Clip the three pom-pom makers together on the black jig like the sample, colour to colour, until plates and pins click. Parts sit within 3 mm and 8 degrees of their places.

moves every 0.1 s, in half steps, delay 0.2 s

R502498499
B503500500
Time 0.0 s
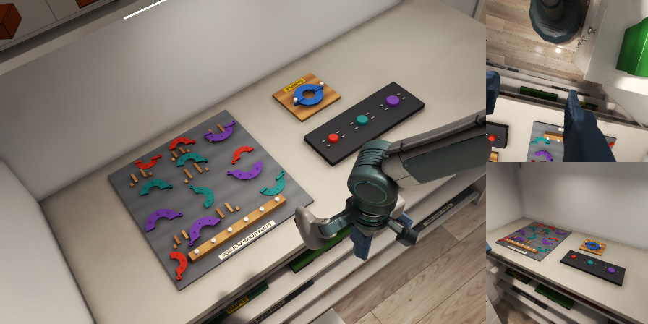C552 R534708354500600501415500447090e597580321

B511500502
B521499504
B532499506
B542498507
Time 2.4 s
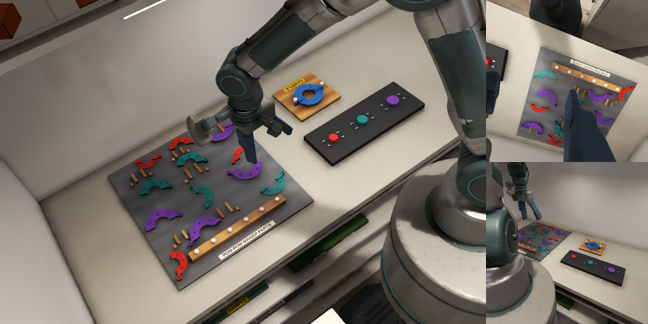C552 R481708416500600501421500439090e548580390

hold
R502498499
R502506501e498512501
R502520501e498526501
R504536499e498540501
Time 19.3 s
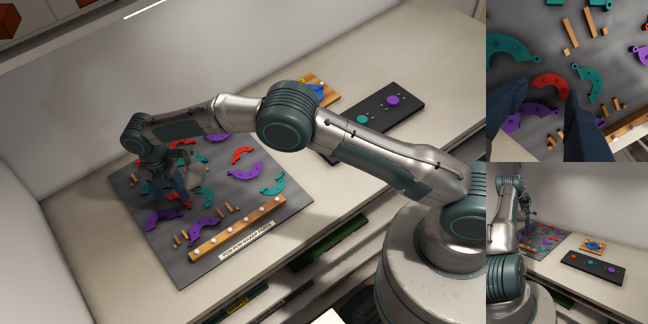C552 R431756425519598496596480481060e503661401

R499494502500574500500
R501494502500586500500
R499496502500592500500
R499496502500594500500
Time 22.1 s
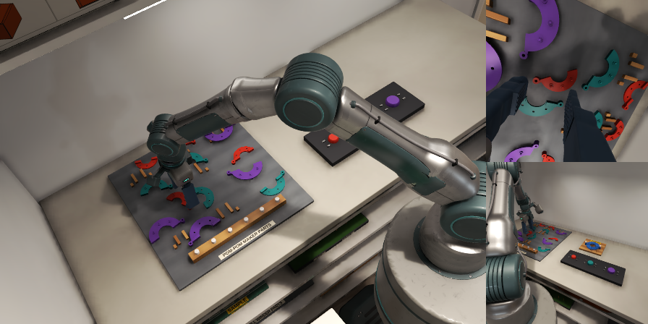C552 R427755432489598516445481581060e513643398

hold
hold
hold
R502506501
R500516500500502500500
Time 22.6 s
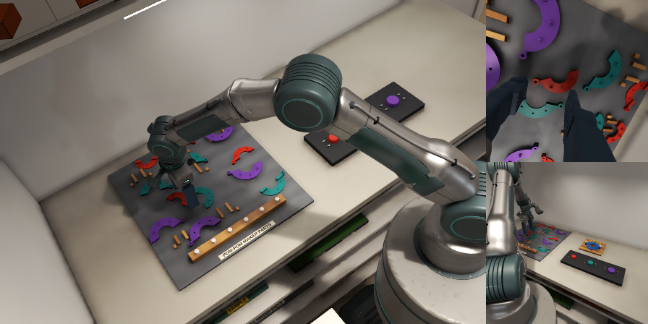C552 R427756432489598516444481581060e513644398

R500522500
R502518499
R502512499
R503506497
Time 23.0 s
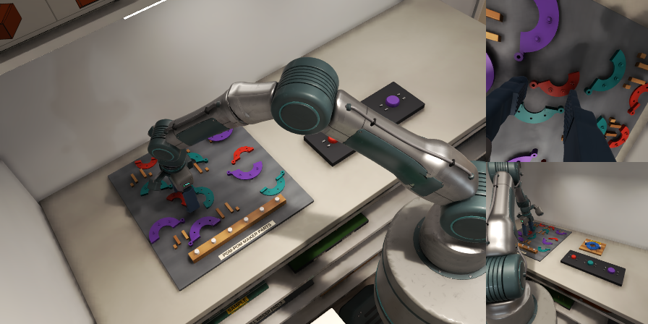C552 R427760432489598516445481581060e511646398

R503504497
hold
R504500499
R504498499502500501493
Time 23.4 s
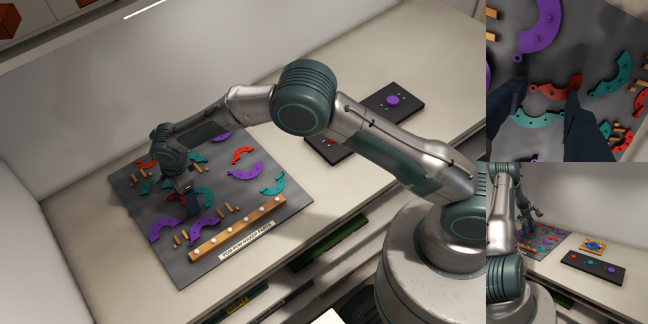C552 R427762432489598516445481581060e511647398

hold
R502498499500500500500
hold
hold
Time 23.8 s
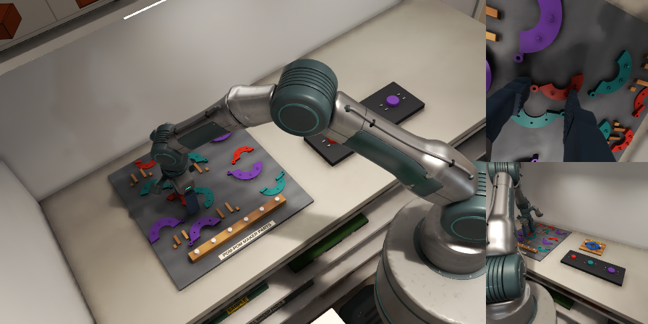C552 R427762432489598517445480581055e511646398

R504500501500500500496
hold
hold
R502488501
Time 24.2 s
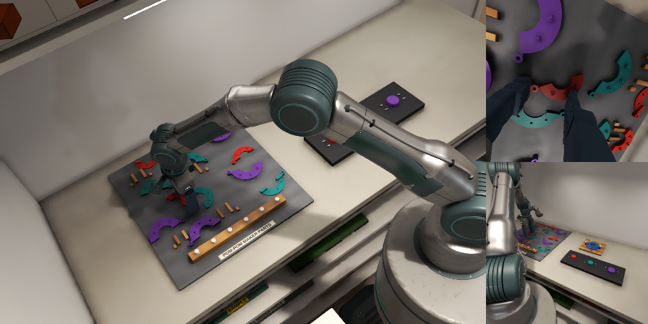C552 R427762432489598516445480581055e511647398

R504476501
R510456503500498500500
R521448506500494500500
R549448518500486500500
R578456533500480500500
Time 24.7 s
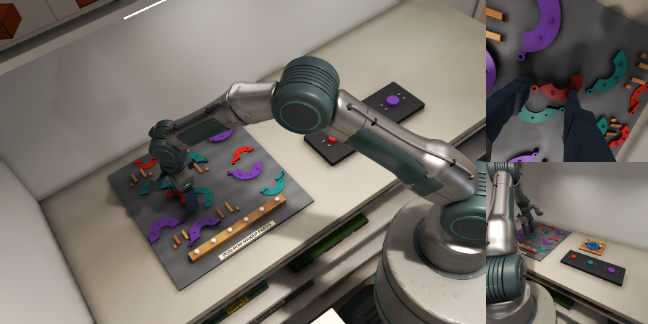C552 R427757432489598516445481581055e512644398

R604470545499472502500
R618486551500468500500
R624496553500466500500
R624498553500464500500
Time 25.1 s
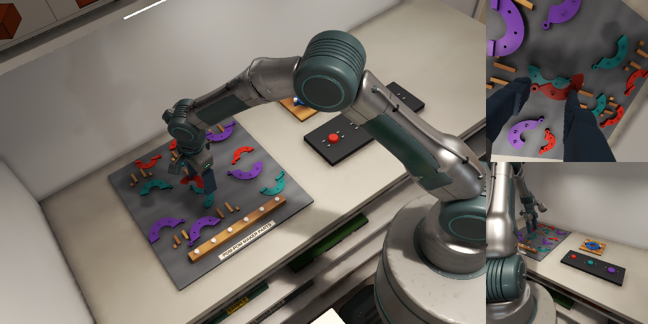C552 R442749439486598515434480572055e524632400

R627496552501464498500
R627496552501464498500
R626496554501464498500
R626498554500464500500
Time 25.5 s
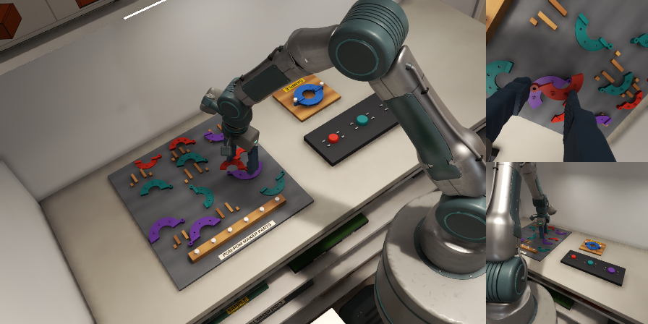C552 R467749450483598511418480553055e539622406

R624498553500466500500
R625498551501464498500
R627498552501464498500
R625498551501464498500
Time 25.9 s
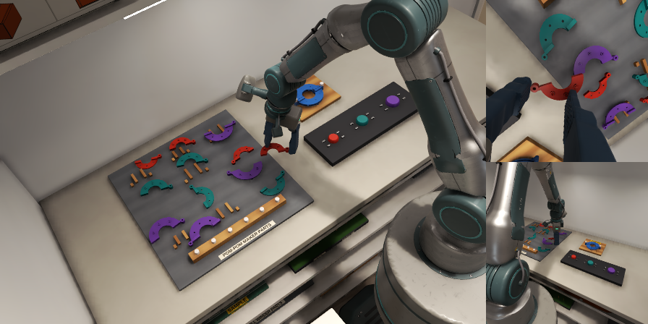C552 R493749461480598506407479530055e553617411

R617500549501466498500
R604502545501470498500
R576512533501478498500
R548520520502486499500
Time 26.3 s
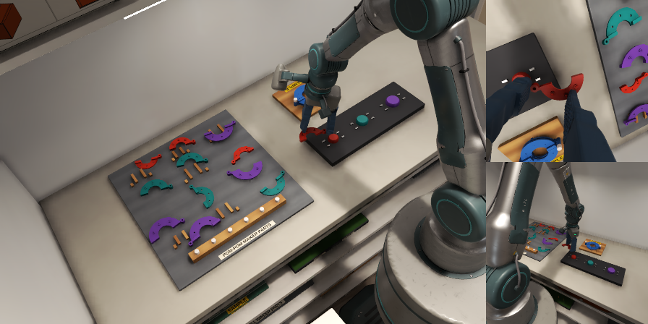C552 R519749472479598501402479506055e565615417

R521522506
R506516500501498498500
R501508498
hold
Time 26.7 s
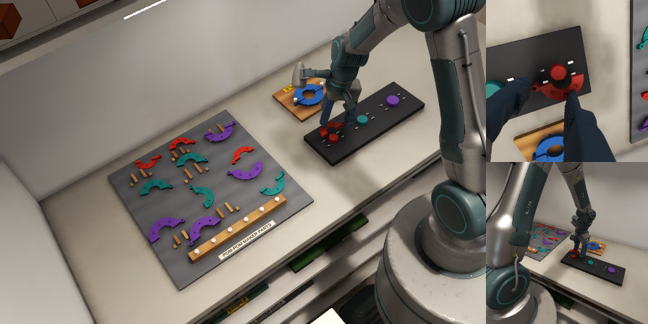C552 R531753477480598499402480495055e569616422

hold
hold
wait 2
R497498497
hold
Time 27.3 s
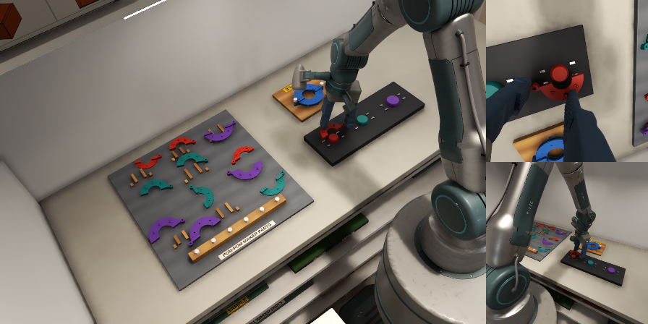C552 R531754477480598499402480494055e569617423

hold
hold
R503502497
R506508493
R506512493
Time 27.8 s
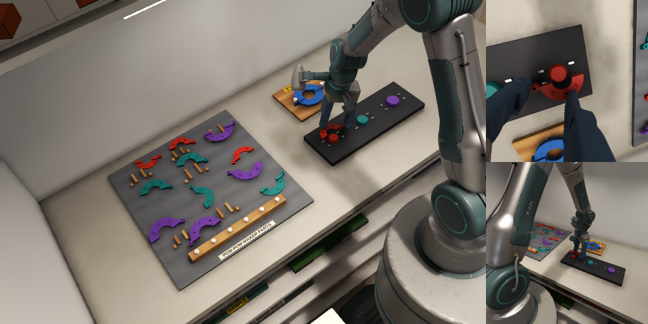C552 R530754477480598499402480494055e569617423

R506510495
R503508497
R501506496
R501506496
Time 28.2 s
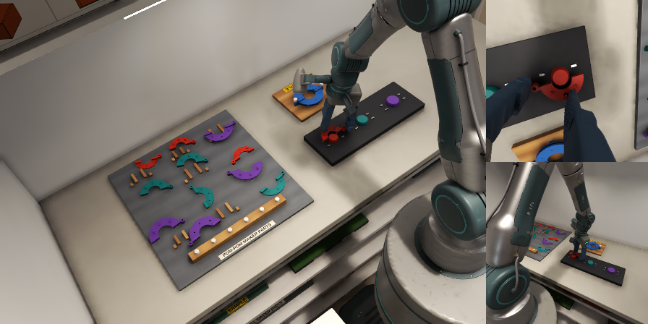C552 R531756477480598499402480494055e568618424

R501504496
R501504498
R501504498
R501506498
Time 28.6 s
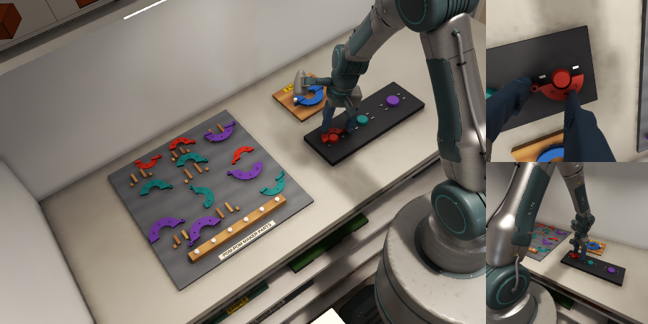C552 R531758476480598499402480494055e568618425

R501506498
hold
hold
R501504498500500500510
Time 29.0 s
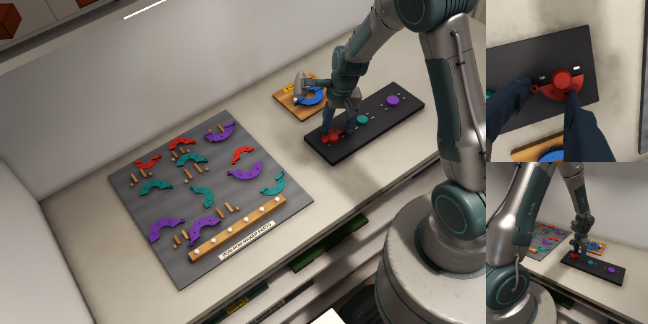C552 R532759476481598499402481494055e568619426

R501504498500500500504
R501498498
R501488498
R499474498502496501500
R493460496502492501500
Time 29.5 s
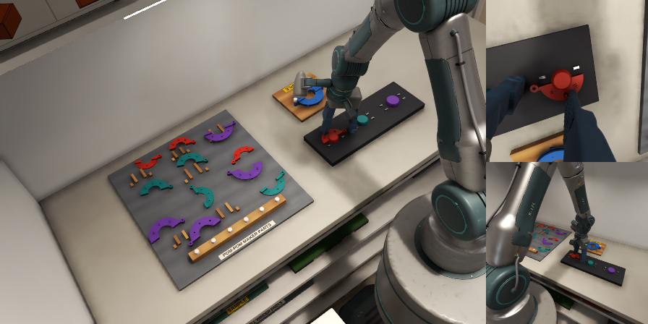C552 R531759476480598499402480494059e568619426

R479460494500478500500
R460470493500458500500
R442484491499438502500
R427492487499422502500
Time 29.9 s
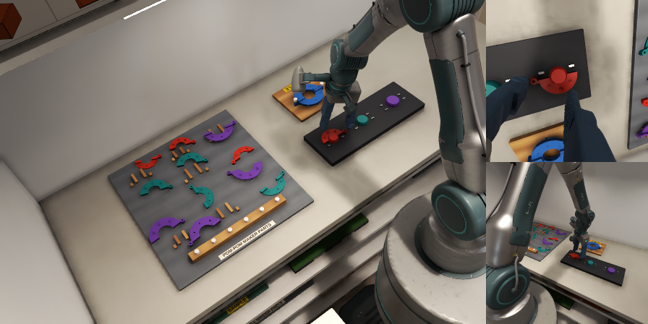C552 R530753476480598498403480487059e569617422

R419496485499414502500
R415498483499410502500
R415498485499410502500
R416498488499410502500
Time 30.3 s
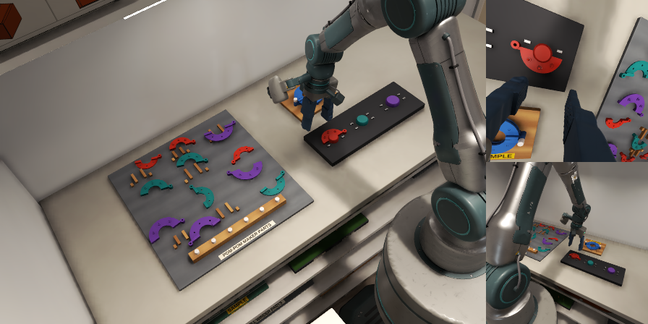C552 R515751474484598488423480440059e561620424

R418498487499410502503
R418498487499410502500
R418498488499410502506
R417498490499410502500
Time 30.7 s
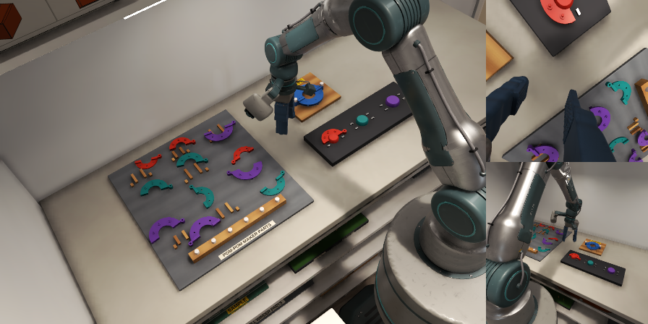C552 R497751471495598480477480405059e548628426

R417498490500410500504
R417498490500410500500
R417498490499408502500
R419498491499408502500
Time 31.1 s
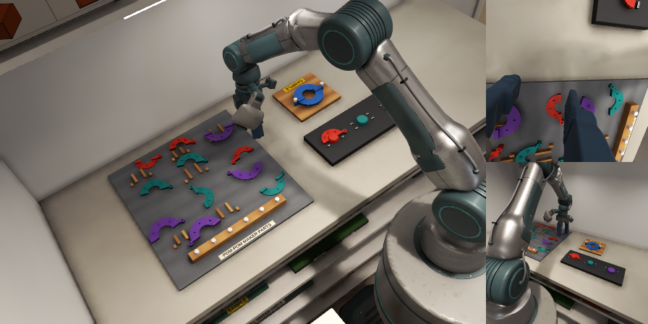C552 R480751469509598481540479411069e534638426

R419498493500410500503
R419498493500410500500
R416498494501410502500
R416498494501410502500
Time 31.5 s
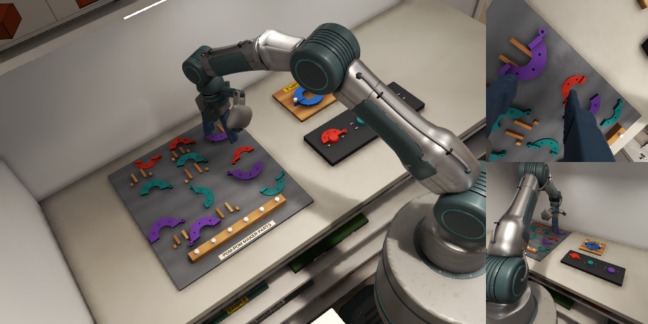C552 R462751467519598490587478455072e521650423

R423498494501416502500
R433502495502426501500
R449506496502444501500
R470516497499464502500
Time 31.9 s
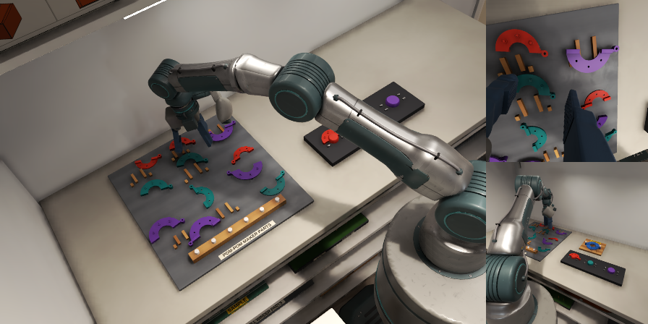C552 R444751466521598503596478516072e510662419

R486520498499480502500
R498518501
R500510500
R504504499
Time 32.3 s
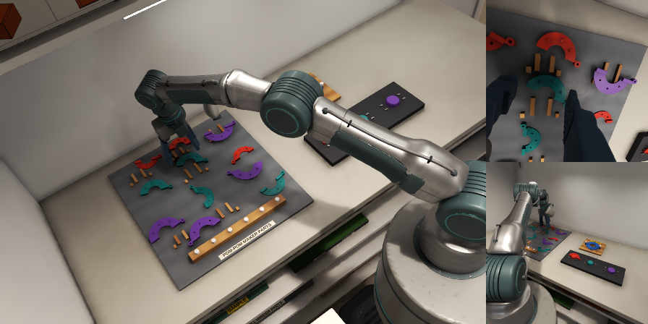C552 R436754466520598509587478545072e506670417

hold
R504496499
hold
R505500497
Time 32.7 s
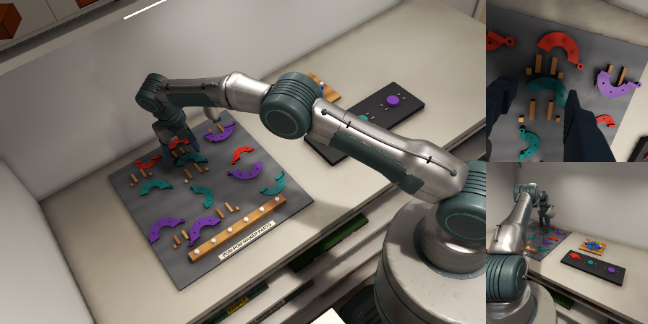C552 R435756466519598510587478545072e506670417

R510506493
R513508491
R510508493
R507510496
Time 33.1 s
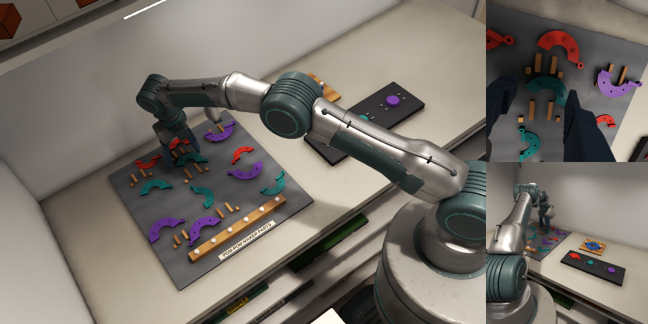C552 R436757465519598510587478545072e506670417

R505514497
R504514499
R502510499
R501504498
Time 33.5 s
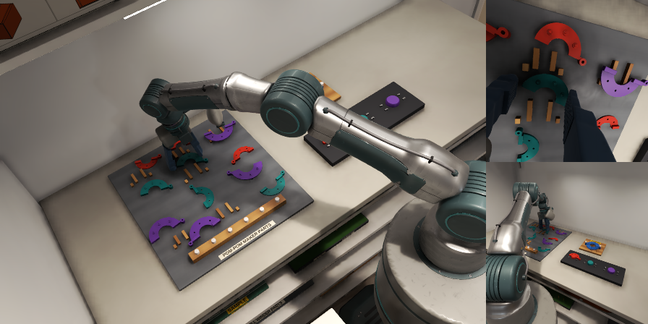C552 R437760464519598510587478545072e506669416

R501502498
hold
hold
R502500499500500500491
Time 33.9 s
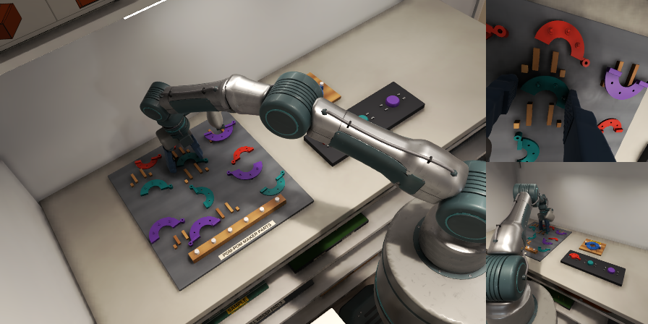C552 R437762464519598510587478545072e506670417

hold
hold
hold
hold
hold
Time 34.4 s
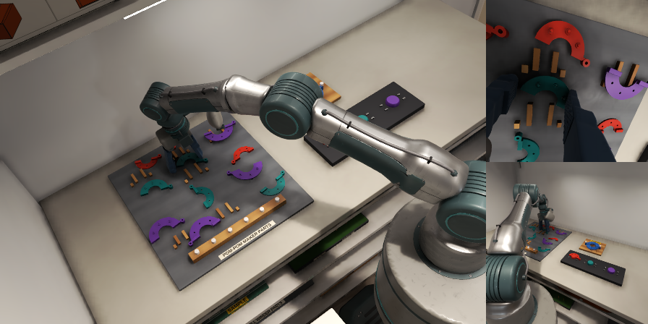C552 R437762464519598510587478545072e506670416

hold
hold
hold
R506500502500500500496
hold
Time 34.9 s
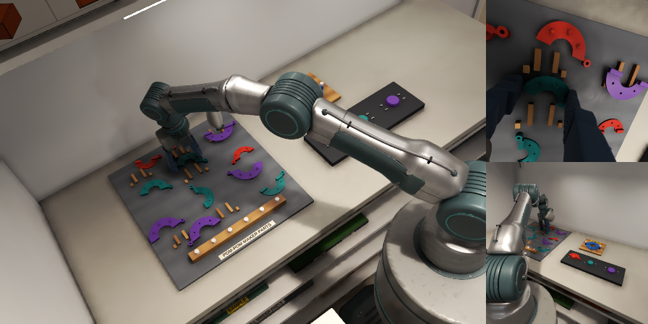C552 R436762464519598510587479545066e506670416

R504500499
hold
R504494499
R504484499
R506468500500504500500
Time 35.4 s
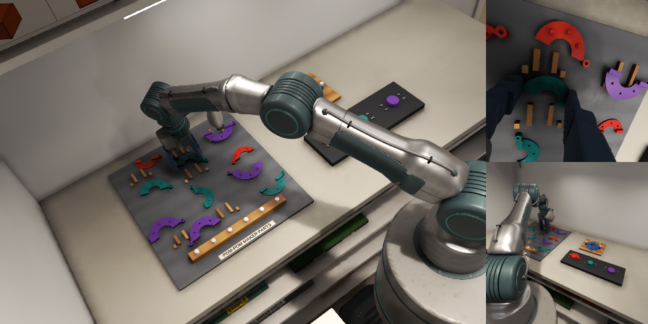C552 R437762464519598510587479545066e506670417

R513454500500508500500
R535450502500520500500
R563454504500536500500
R593464509500556500500
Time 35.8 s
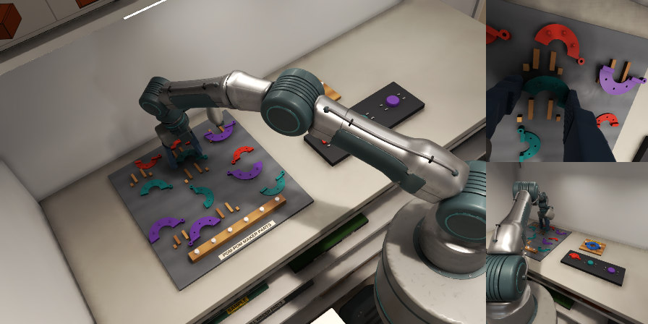C552 R437756464519598509588479543066e507667416

R616480509499572498500
R630492511499582498500
R632496512498584499500
R632496512498584499500
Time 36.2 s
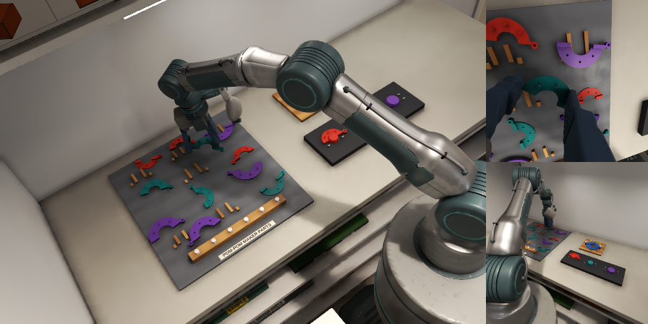C552 R455750466521598502598479507066e517651419

R632496512499584498500
R630498511499584498500
R630496513499584498500
R630496513498582499500
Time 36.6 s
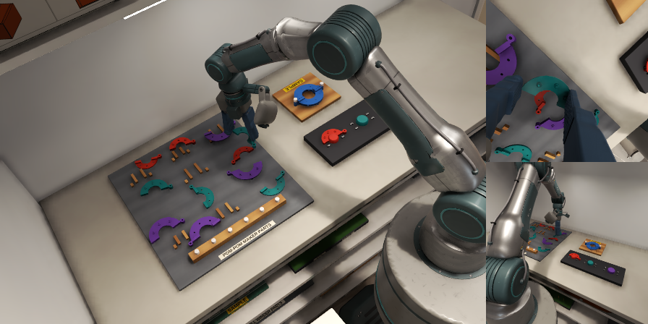C552 R482750468518598489584479449066e533636423

R630496513500582500500
R630498513501584498500
R629498515501584498500
R627498516499582498500
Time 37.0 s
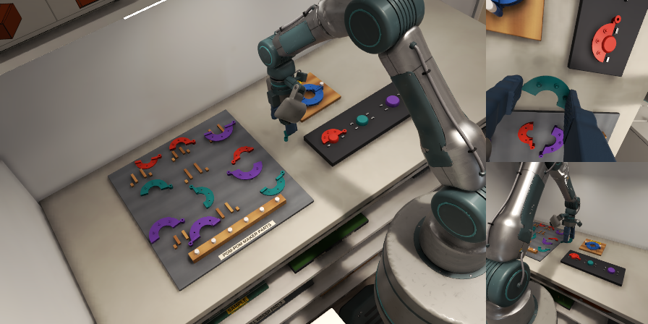C552 R509750471508598480539479411066e550626426

R627496516499582498500
R621498515501578498500
R613500512501572498500
R589506509501558498500
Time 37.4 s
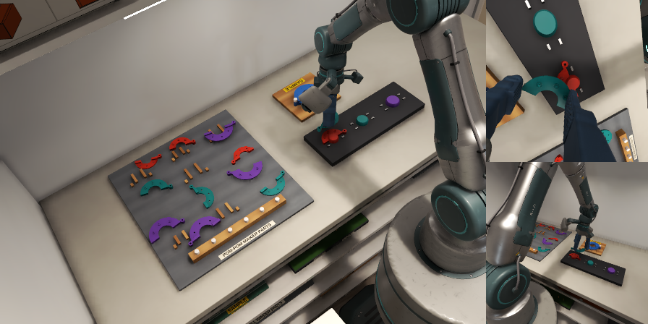C552 R536750475495598478480478405066e567620427

R558516507501538498500
R528520504501520498500
R511520499
R502512499
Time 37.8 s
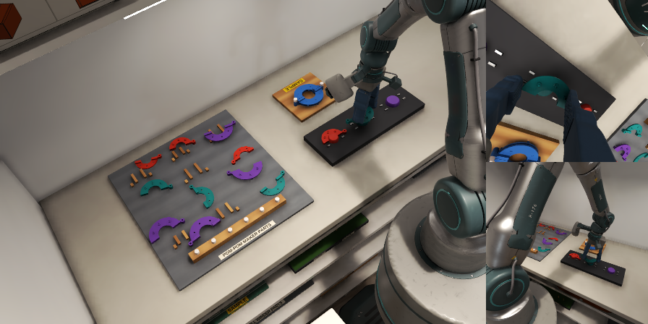C552 R555752477486597482442478422066e579618427

hold
R499498498
hold
hold
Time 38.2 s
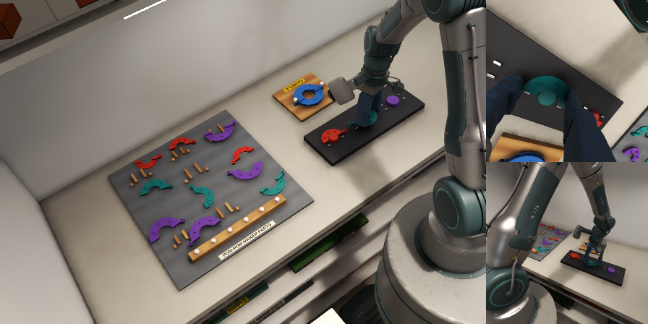C552 R557755478486598483439478424066e579619429

R501504496
R502508494502500499500
R502510494
R499506496
R499504498
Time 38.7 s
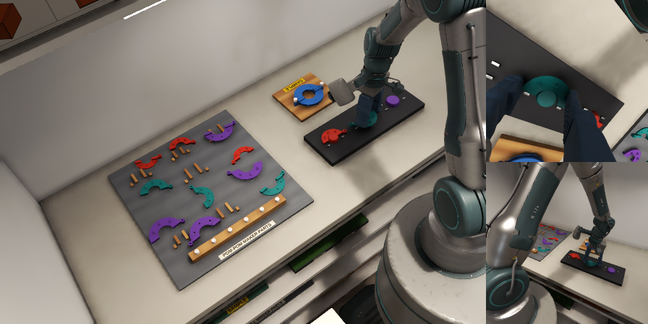C552 R557756477487598483439478423066e579619430

R498504499
R498504499
R501504498
R501506498
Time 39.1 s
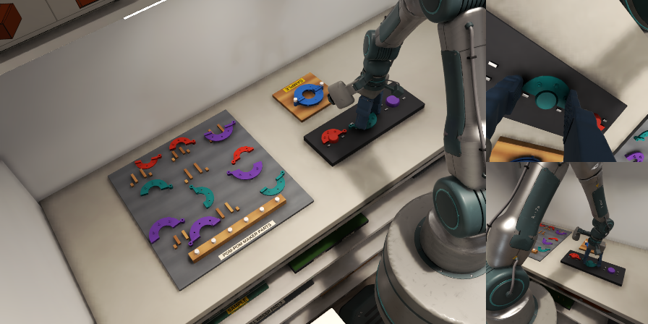C552 R557758477487598484439479423066e578620431

R501506498
R501504498
hold
hold
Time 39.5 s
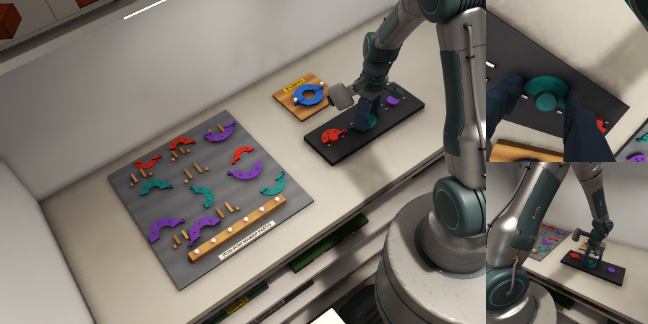C552 R556759477487598484439480423066e578620431

R501502496499500502510
R501502496499500502503
R501496496
R501486498
R497470497
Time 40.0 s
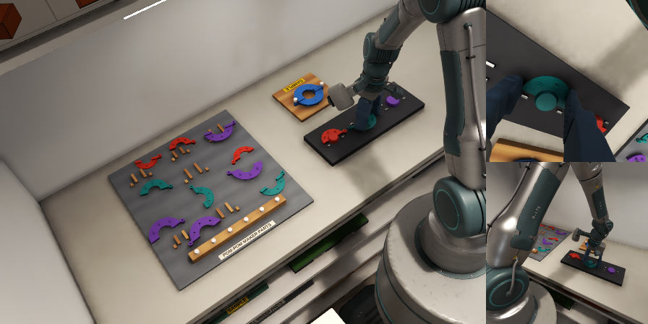C552 R556759477487598484440480423069e578620431

R487458494500502500500
R464460487500506500500
R433474480498510499500
R403486476498516499500
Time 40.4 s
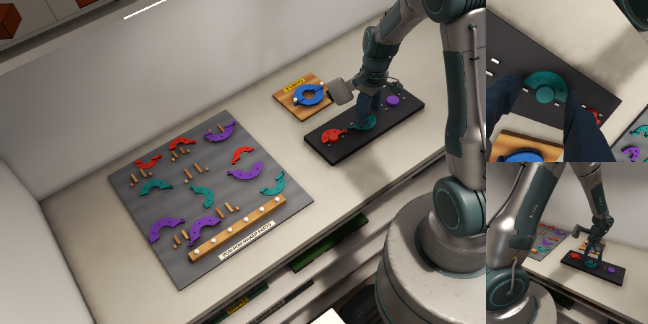C552 R555753477486598484439479424069e579618428

R380494469500520500500
R366496465499522502500
R361498463499522502500
R361498463499522502500
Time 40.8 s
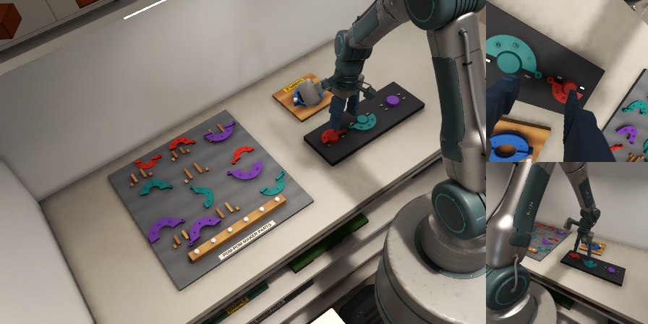C552 R534751472485598485430479432069e571617424

R361496463501522502500
R361498463501522502503
R360498465499522504500
R360498465499524504507
